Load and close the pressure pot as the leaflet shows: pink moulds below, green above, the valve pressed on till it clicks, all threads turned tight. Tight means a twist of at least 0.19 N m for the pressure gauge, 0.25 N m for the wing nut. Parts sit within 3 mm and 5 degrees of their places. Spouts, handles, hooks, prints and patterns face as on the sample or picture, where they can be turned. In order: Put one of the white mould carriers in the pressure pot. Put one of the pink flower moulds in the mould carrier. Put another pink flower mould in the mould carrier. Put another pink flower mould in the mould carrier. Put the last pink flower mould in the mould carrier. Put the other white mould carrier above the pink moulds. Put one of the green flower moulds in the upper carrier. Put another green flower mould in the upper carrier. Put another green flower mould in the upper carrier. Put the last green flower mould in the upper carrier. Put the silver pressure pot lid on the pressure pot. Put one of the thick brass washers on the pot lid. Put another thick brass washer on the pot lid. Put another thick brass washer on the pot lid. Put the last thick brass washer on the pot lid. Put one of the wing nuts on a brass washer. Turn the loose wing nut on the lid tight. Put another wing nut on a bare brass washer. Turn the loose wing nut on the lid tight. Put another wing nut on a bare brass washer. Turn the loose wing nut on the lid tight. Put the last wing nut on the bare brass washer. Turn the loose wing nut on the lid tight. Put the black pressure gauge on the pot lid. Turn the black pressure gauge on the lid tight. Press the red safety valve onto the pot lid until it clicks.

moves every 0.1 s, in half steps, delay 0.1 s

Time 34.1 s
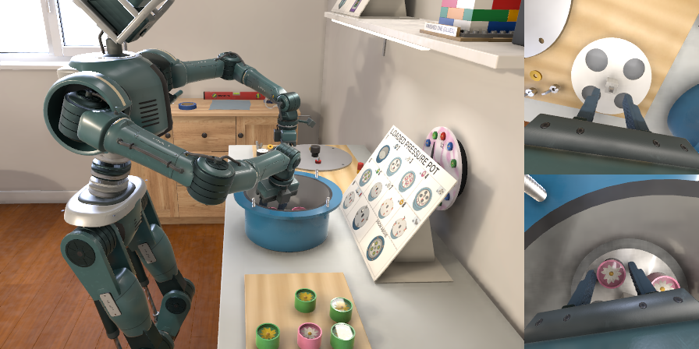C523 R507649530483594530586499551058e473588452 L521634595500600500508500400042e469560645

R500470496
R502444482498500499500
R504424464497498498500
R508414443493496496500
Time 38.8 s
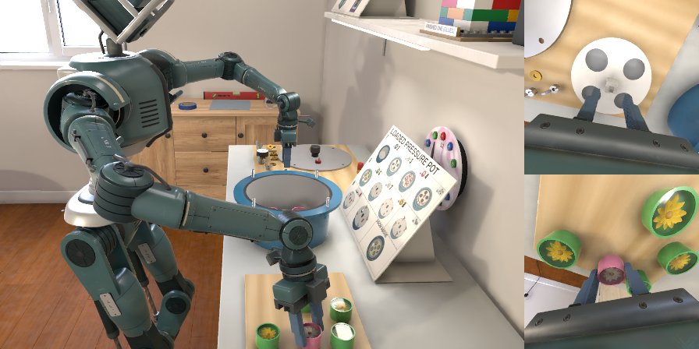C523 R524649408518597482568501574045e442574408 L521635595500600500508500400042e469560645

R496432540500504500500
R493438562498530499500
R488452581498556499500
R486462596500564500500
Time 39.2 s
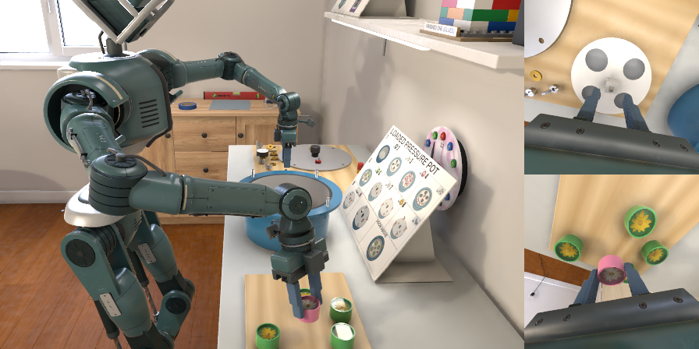C523 R523637415517596480574500568045e441570407 L521634595500600500508500400042e469560645

R484464602500562500500
R485464605500558500500
R484464606500558500500
R484466606500558500500
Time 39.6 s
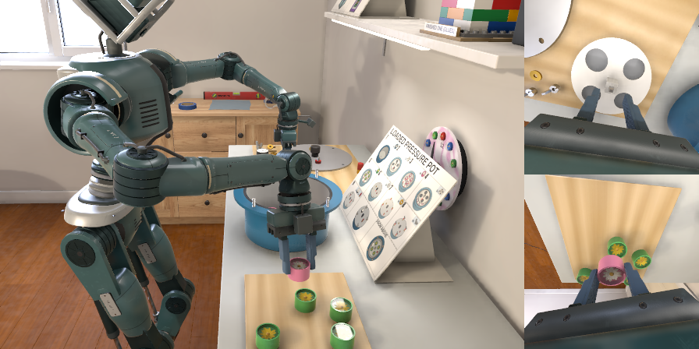C523 R519629436507596474596501529045e450569413 L521634595500600500508500400042e469560645

R483466608501558498500
R483466608501560498500e554490554
R483468608500562500500e552468555
R484474609500562500500e550454559
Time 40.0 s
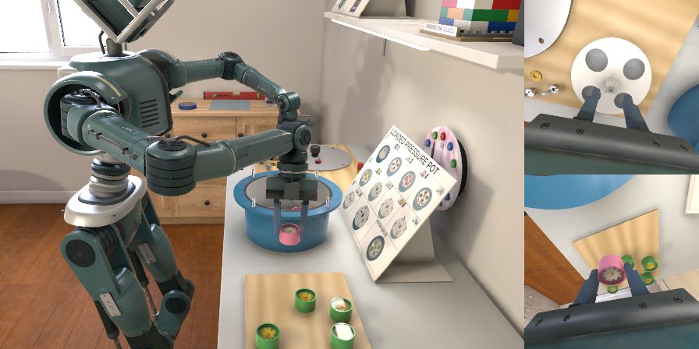C523 R515621459496596474599500487045e461568423 L521634595500600500508500400042e469560645

R483478611500560500500e549460565
R482484612501558498500e542470568 Le500496500
R482496612501556498500e538492567
R484508606500556500500e535510568
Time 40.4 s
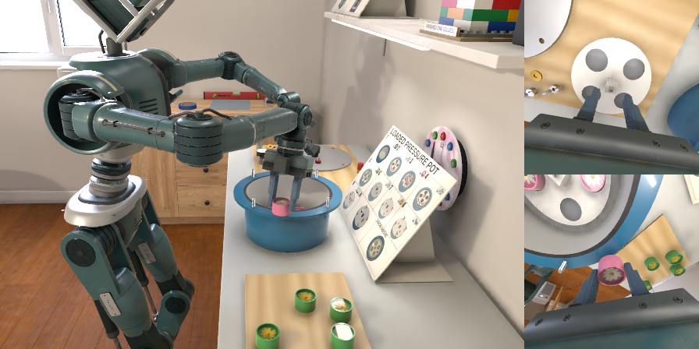C523 R511616483486596478584500446045e471560436 L521634595500600500508500400042e469560645

R486522596500552500500e528518563
R489552572500538500500
R493580548501524498500
R497594531501516498500
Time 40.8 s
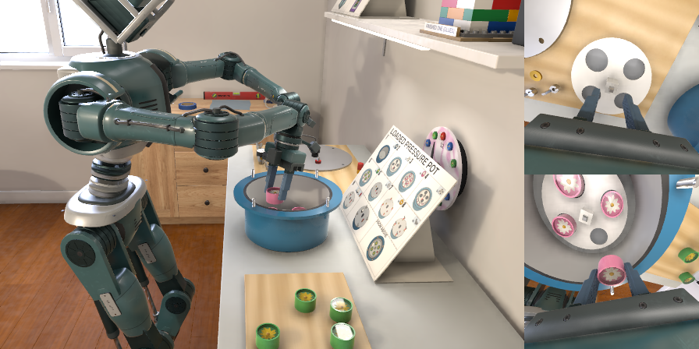C523 R508622503479596484561500420045e477563449 L521634595500600500508500400042e469560645

R496588524501512498500
R497566515500508500500
R498542506
R500518500
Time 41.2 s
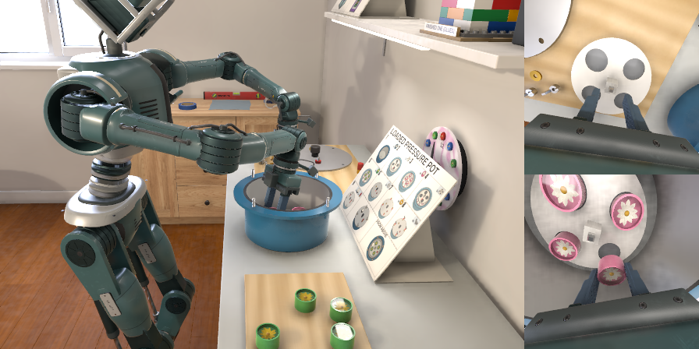C523 R507639508477596486553500415045e477573454 L521634595500600500508500400042e469560645

R500506500
hold
hold
R500508500
R498516499503498499500
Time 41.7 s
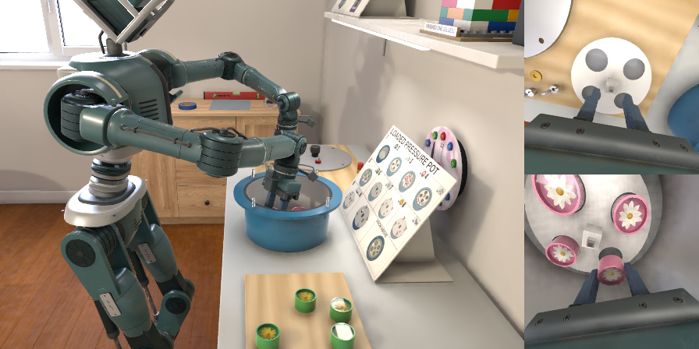C523 R507642508478596486552500415045e477574455 L521634595500600500508500400042e469560645

R498524499
R501526498
R500524500
R500518500500500500513
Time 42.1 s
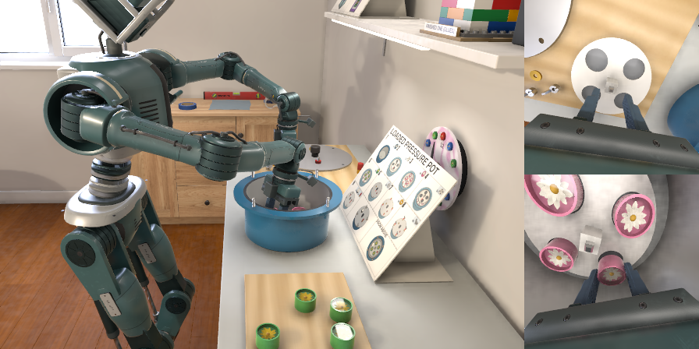C523 R507646508478597487553501415045e477576455 L521634595500600500508500400042e469560645

R500510500
hold
hold
hold
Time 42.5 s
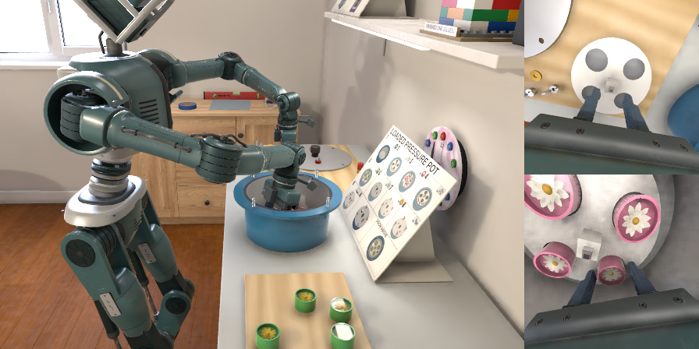C523 R507649508478597487553501415058e477578455 L521634595500600500508500400042e469560645

hold
R500486500 L500508500
R500470500 L502518501
R502442497 L501534503
R503418495 L499546502
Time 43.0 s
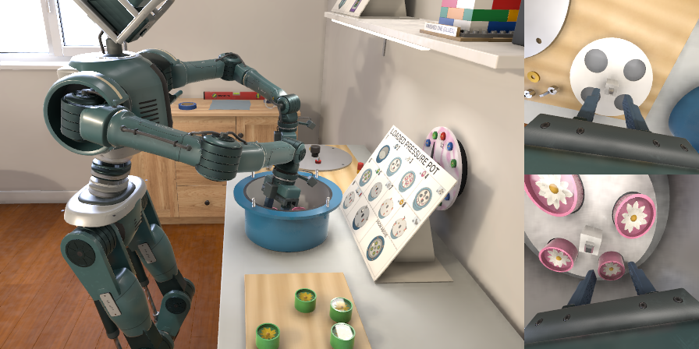C523 R507645508478597487553501415058e477576455 L521637595500600500508500400042e469561645

R503400488 L500548500
R505398482501502498500 L500542500
R508416465502504497500 L500530500
R510442447502506497500 L500520500500500500460
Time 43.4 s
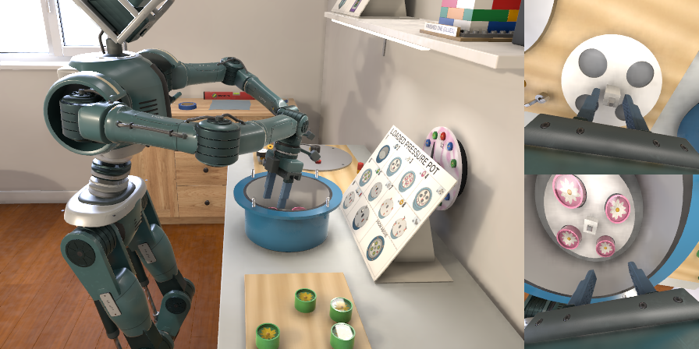C523 R508624505479597488552501415058e477567450 L521647595500600500508500400042e470565644

R516472424503508495500 L500510500500500500460
R520492406504510493500 L500504500500500500461
R523504394504512491500
R523508391504512491500
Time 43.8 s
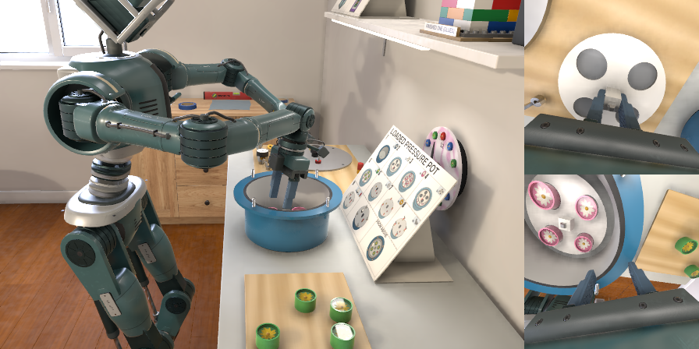C523 R512619488483598492547501412058e472562438 L521648595500600500508500400024e471566643

R522516393504512491500
R523526394504510491500
R523536398504510491500
R522544400502510489500 L500496500
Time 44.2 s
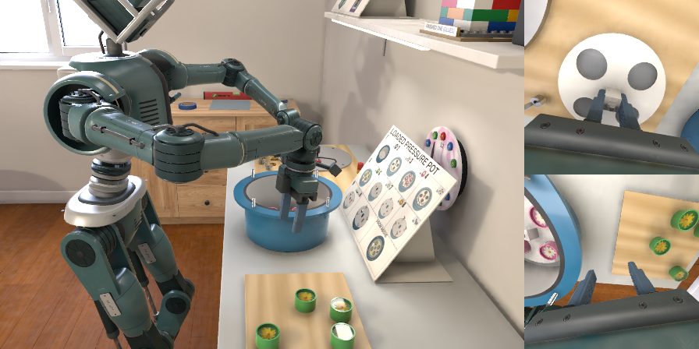C523 R517623465489599496539501408058e463564424 L521648595500600500508500400024e471566643

R520552403502510489500 L500488500
R519556408502510489500 L501472498
R518556414503510492500 L501448491
R517548423503508492500 L499424483
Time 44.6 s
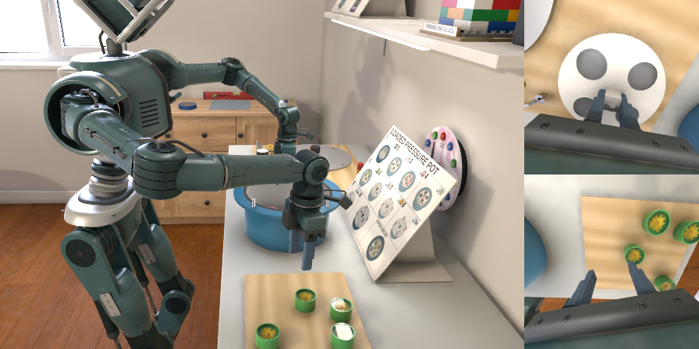C523 R522634445496600499532500405058e455568417 L521645595500600500508500400024e470565644

R512534444502506494500 L499410468
R508522465500504496500 L499406457
R505510484 L498408444e519460479
Re498494499 L498414437500502500500
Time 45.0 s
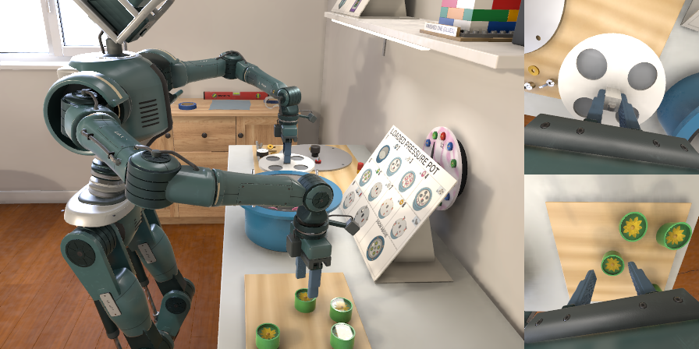C523 R524641434500600500528500404058e453571415 L521626588500600500508500400024e471559643

L495428423
L495442411
L495460401500502500500
L495468397
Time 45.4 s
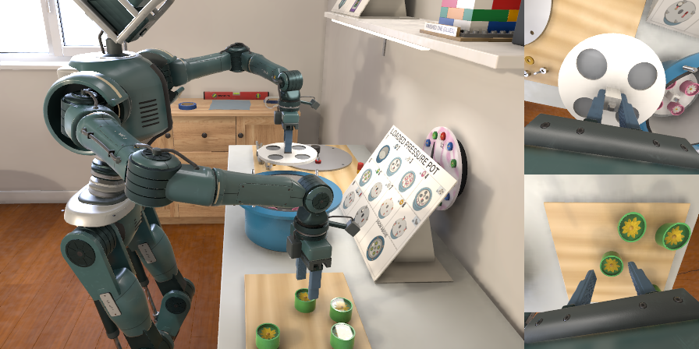C523 R524641434500600500529500404058e453571415 L520612571500600500507500400024e478551635

L495478394500502500500
L495484394
L495490394498502499500
L493490393498502499500
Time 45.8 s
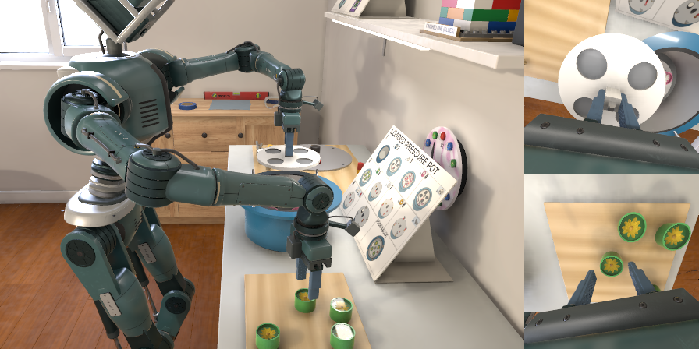C523 R524641434500600500529500404058e453571415 L519608549500600501505501400024e487549619

L493492393
R498500499 L493492396500502500500
L496496410
L496498428498502499500
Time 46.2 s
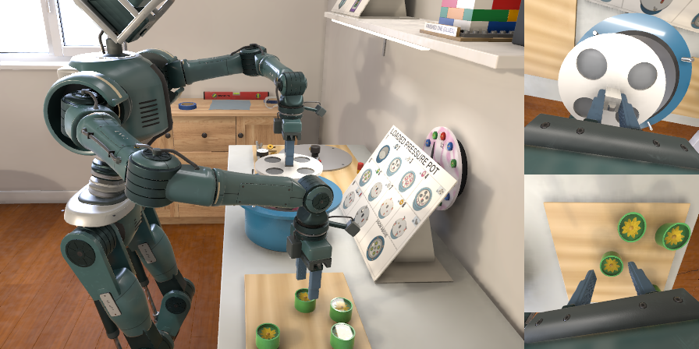C523 R524641434500600500529500404058e453571415 L518606526499600500504500400024e493548599

L498508456
L499516480
L500514496
hold
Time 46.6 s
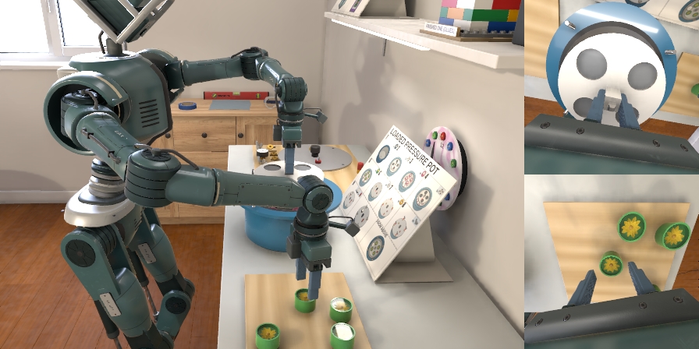C523 R524641434500600500529500404058e453571415 L517609518500600500503500400024e494550589

hold
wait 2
L499508502
L497522501
L497546501502500501500
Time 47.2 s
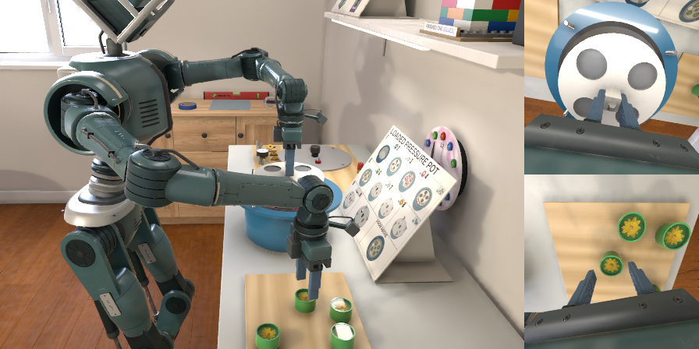C523 R524641434500600500529500404058e453571415 L518610518500600500503500400024e494550589

L497566501e502526497
L499582502e502534497
L497582501500502500500
L499568502
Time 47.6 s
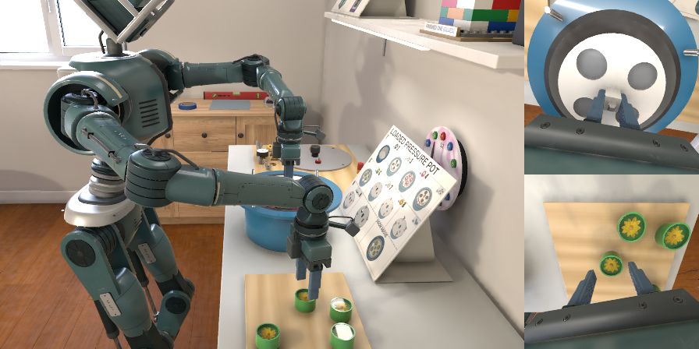C523 R524641434500600500529500404058e453571415 L517623518499600500503500400024e494556588

L500550500
L500534500
L498526499
L500520500
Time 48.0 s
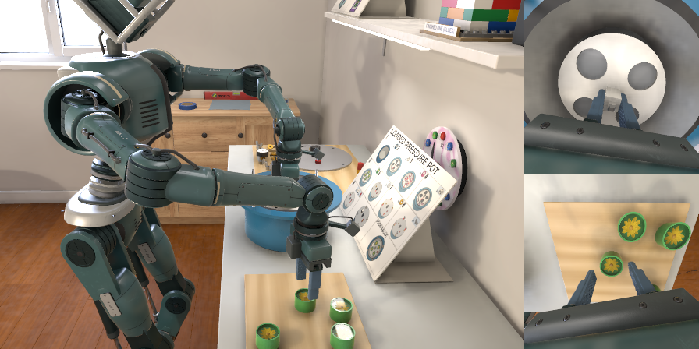C523 R524641434500600500529500404058e453571415 L517635518499600500503500400024e494562587

L500518500
L500510500
hold
L500500500
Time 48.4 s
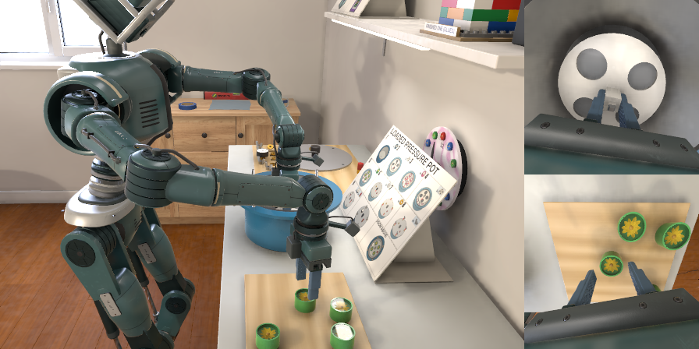C523 R524641434500600500529500404058e453571415 L517638518499600500503500400024e494564587

hold
L500502500500500500518
hold
hold
hold
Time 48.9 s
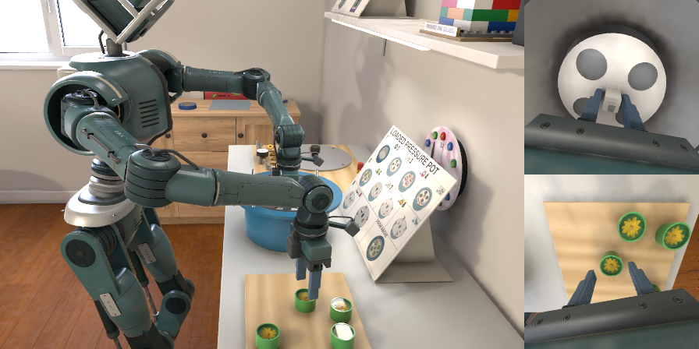C523 R524641434500600500529500404058e453571415 L517639518499600500503500400039e494565587

hold
hold
R500508500500498500500 L500486500
R499518502500496500500 L500468500
R499530502 L501444503
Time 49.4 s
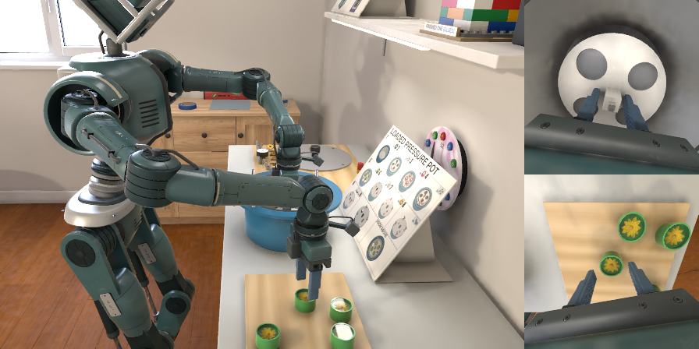C523 R524641434500600500529500404058e453571415 L517638518499600500503500400042e494564587

R499536502498498499500 L501428510500498500514
R498532499 L500434533500494500500
R500522500500500500485 L499450561501492498500
R500512500 L501466591499490497500
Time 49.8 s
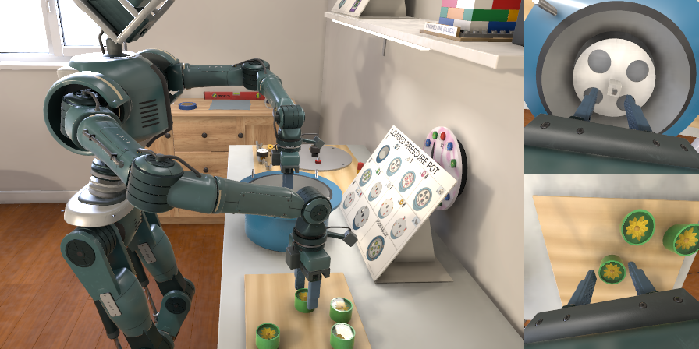C523 R524648434500600500531499405058e453574416 L517625521500600500504500400052e494557591

L500474607499486497500
L499486616501484498500
L499494616502486497500
L499500616502486497500e459492597
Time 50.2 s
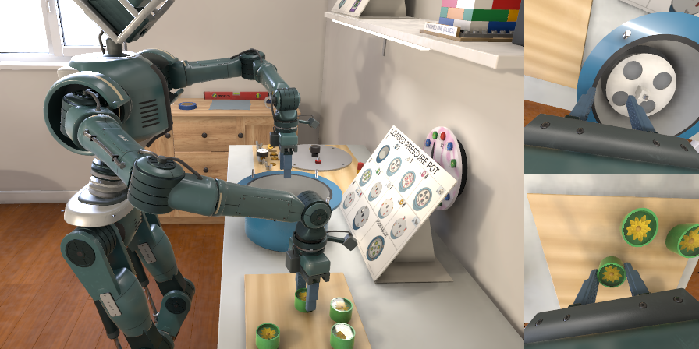C523 R524650434500600500531500405045e454575416 L517619542502600500514500401056e490553612

R500500500500500500497 L499502616501486498500e452492593
L499504616501488498500
R500498500 L499506616502488497500
R499488502 L499508616502484497500
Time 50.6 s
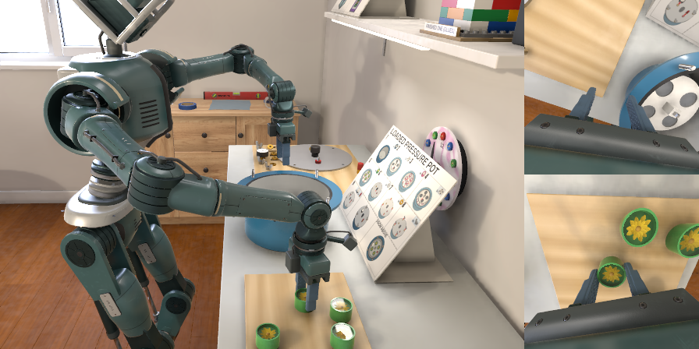C523 R524650434500600500530500405045e454575416 L516620570505600501524500403056e476553637

R500472504 L498510618502482497500
R502448516 L498510618502482497500
R503432528500494500500 L499510616502484497500
R504436538500466500500 L499512616504486498500e433508549
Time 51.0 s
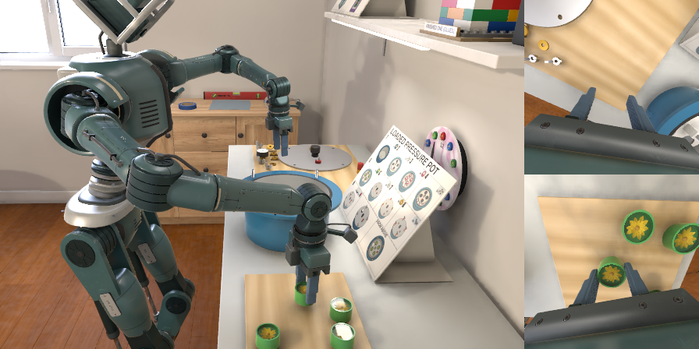C523 R524644436500600500531500405045e453572416 L516621592507600503535500406056e465555648

R503450547500436500500 L501512617504486498500e435508541
R505456563500418500500 L501512617503486495500e437512535
R507452578500412500500 L498512618503484495500e437514531
R507450588501412503500 L498512618502484497500
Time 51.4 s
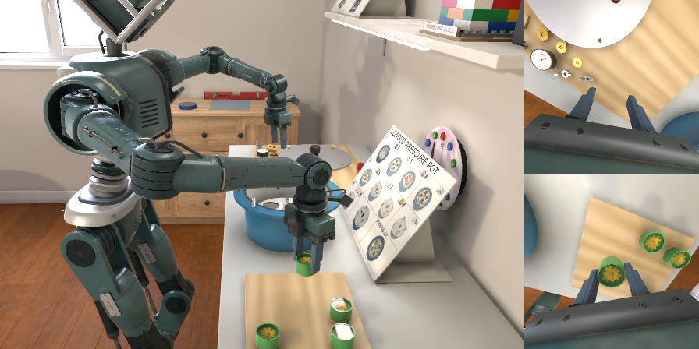C523 R525632446501600500565499424045e455568417 L515624617509599505545501411056e450558657

R507452588501414503500 L501510617502484497500
R508456584500414500500 L499510616504486498500
R507462581500412500500 L499510616504486498500
R507468585500412500500 L499512616503486495500
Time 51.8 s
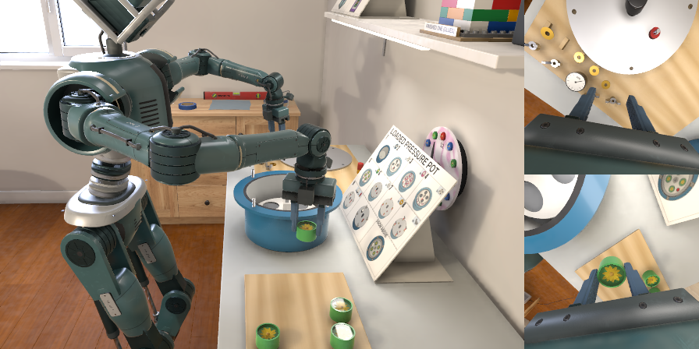C523 R526622464500600500598500478045e462564424 L515626641511599508555501416056e439560662

R507476588502412501500 L499512616503484495500
R508484591502412501500 L498512618502484497500
R507492588500414500500 L501510617502486497500
R509498586500414500500 L498510618504486498500
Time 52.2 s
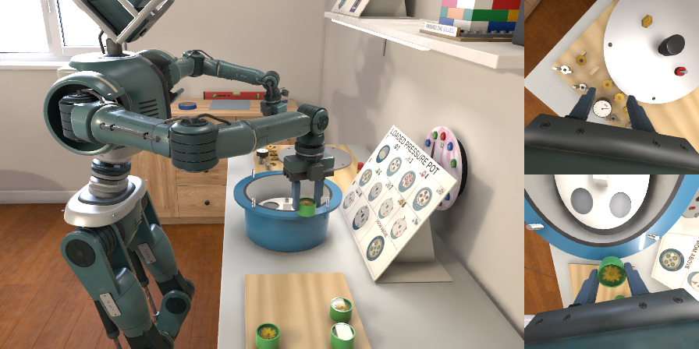C523 R527617483500600500591500541045e470562434 L514629666512599511564500423056e434561663

R509502582500416500500 L499510616505486496500
R506514573500424500500 L500510607503486495500
R505530563500434500500 L500508595502486497500
R504552550500448500500 L499504571502490497500
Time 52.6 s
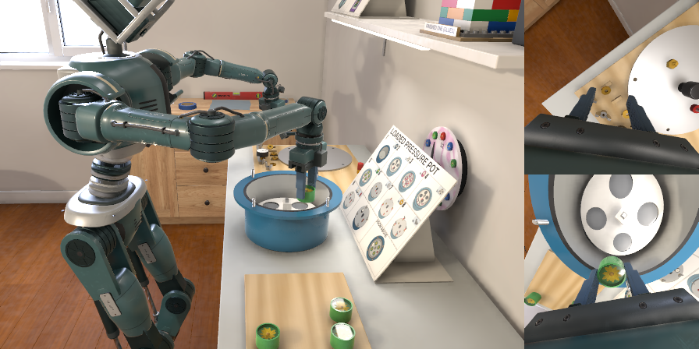C523 R528617500500600500552500586045e476562446 L514631690513598514571500430056e435562663

R503566540500460500500 L500502545
R500556522500476500500 L500502522503498499500
R501536510
R501518503
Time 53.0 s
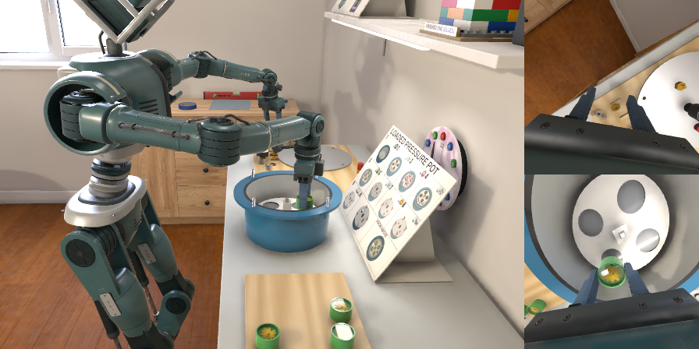C523 R529629509500600499524500597045e478568453 L513632701514598515575500433056e439562662

R500506500
hold
hold
hold
hold
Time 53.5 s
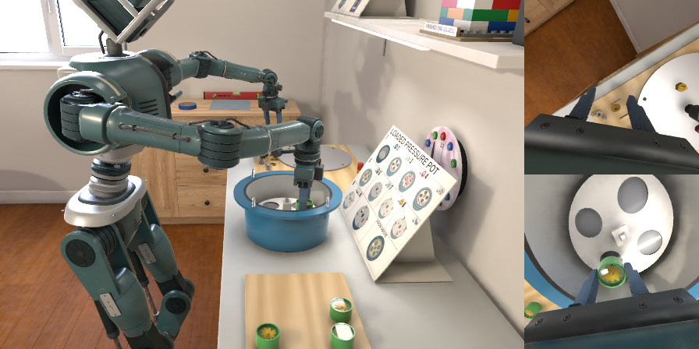C523 R529631509500600500523500597045e478569454 L513632701514598516575500434056e439562662

R500508500
R498518499
R498526499501500498500
R498526499
R497524501
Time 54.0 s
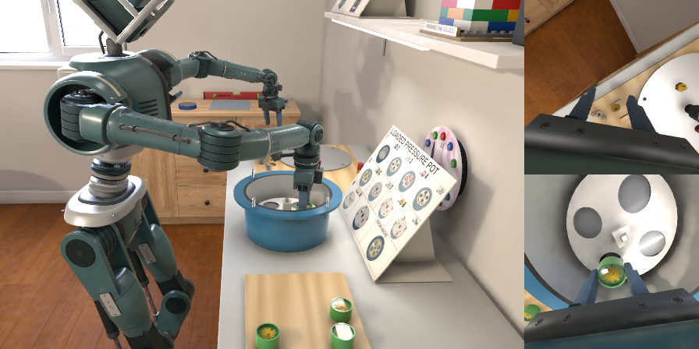C523 R529634509501600500523500597045e478571453 L513632701514598516575500434056e439562662

R499518502500500500513
R500510500
R500504500
hold
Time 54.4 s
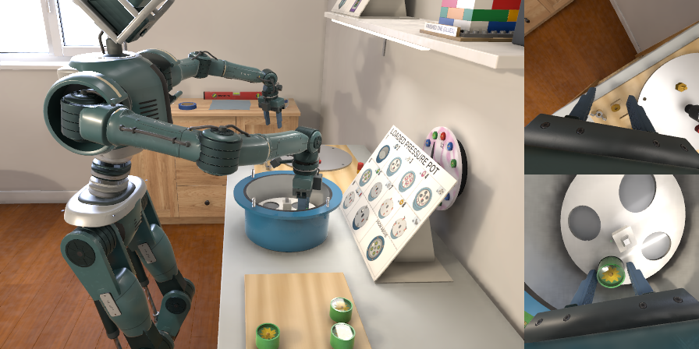C523 R528638509501600500523500597057e477573454 L513632701514598516575500434056e439562662

hold
hold
R500486500
R500468500
R501440498
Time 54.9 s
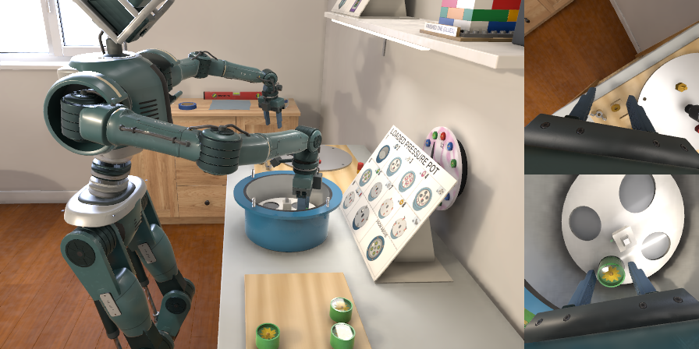C523 R528636509501600500523500597058e477572453 L513632701514598516575500434056e439562662

R500420496500504500500
R503420485500514500500
R504436464501528503500
R508452436503550507500
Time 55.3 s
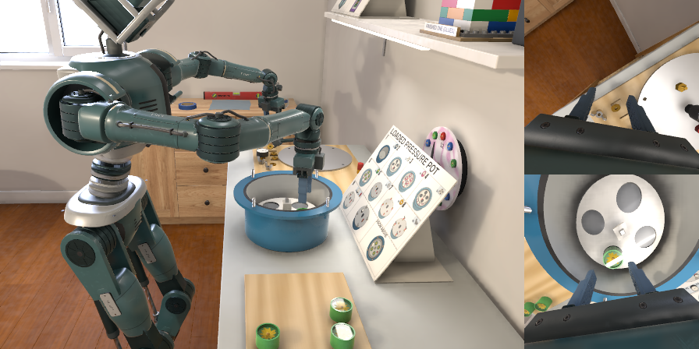C523 R529621507501600500530499595058e477565451 L513632701514598516575500434056e439562662

R511466412505568508500
R513482399506576506500
R511498398507576504500
R514518402509580504500
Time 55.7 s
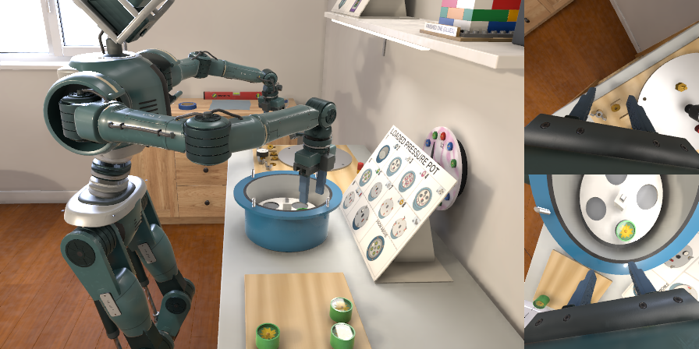C523 R531615488497600504571499570058e474562441 L513632701514598516575500434056e439562662

R514534404512584500500
R516544401511584498500
R516546398511582498500
R517546397510582499500
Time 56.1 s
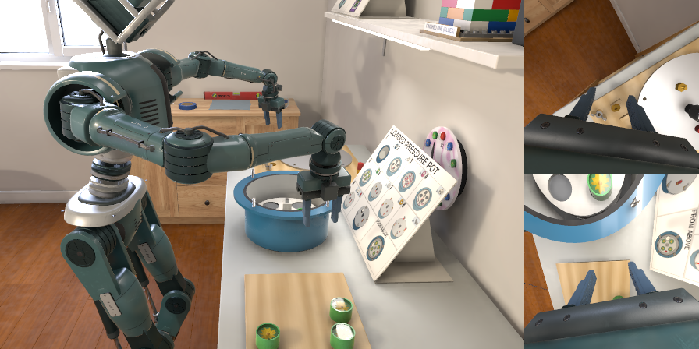C523 R535622467502599513599495516058e466566429 L513632701514598516575500434056e439562662

R518546398510582499500
R518546398511582498500
R517546397511580498500
R516544401508576498500
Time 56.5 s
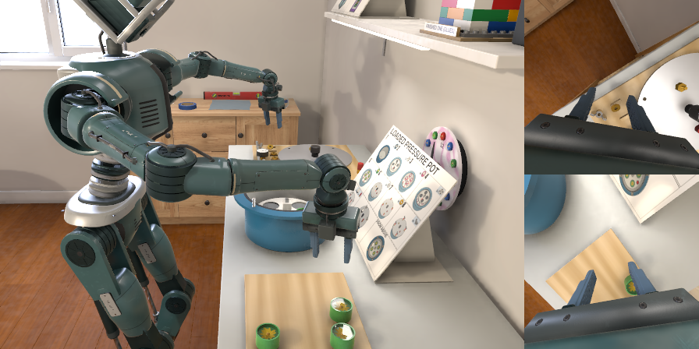C523 R539632445512598517590496457058e459571421 L513632701514598516575500434056e439562662

R514540412508568498500
R512528437507550497500
R507518459504532498500
R502508482500516500500
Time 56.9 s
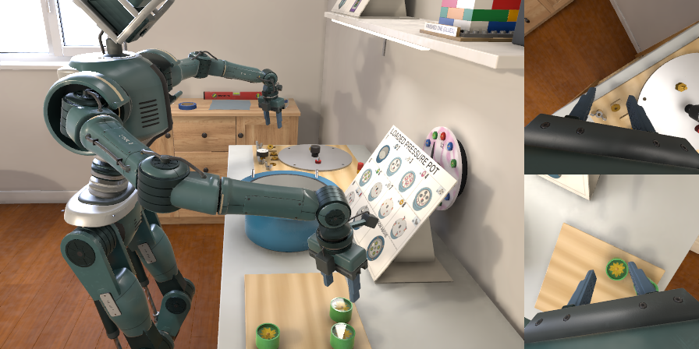C523 R542639429520597516563500423058e456575419 L513632701514598516575500434056e439562662

hold
R500500500
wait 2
R502508501
R502520501500498500500
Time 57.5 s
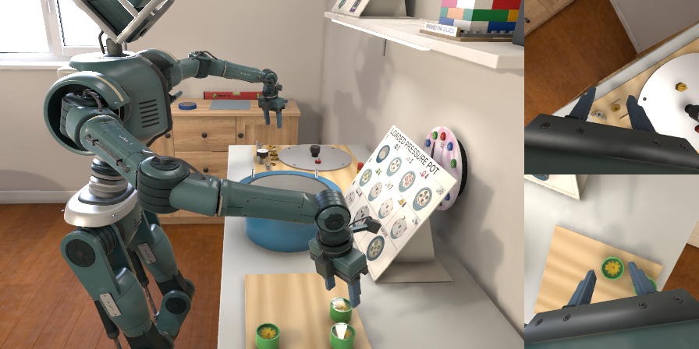C523 R542640427521597515560499420058e456575419 L513632701514598516575500434056e439562662

R500534500
R500538500501498498500
R502534501
R502524501
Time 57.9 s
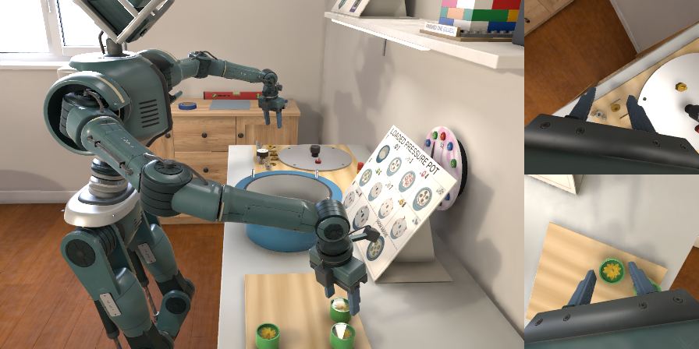C523 R542646427521597515561499421058e457578420 L513632701514598516575500434056e439562662

R500512500
hold
hold
R500500500500500500485
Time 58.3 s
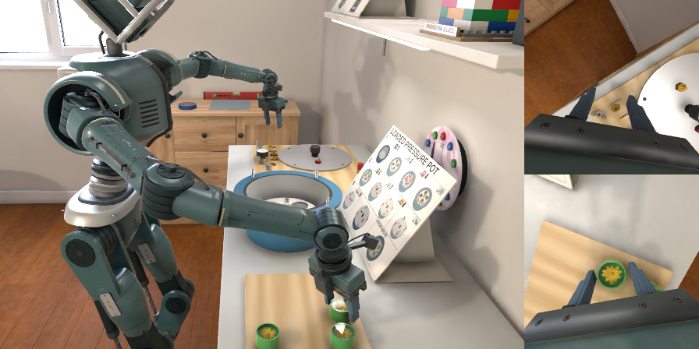C523 R542649427521596516561499421058e457580421 L513632701514598516575500434056e439562662

hold
hold
hold
hold
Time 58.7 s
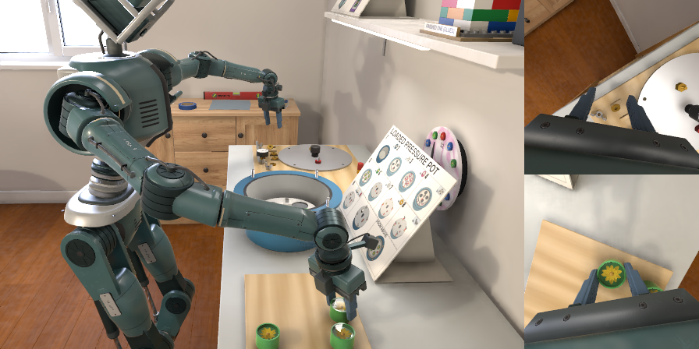C523 R542649427521596516561499421045e457580421 L513632701514598516575500434056e439562662

R500500500500500500497
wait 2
R499486502
R500470504
R495444518500498500500
R488428537500494500500
R478428567500480500500
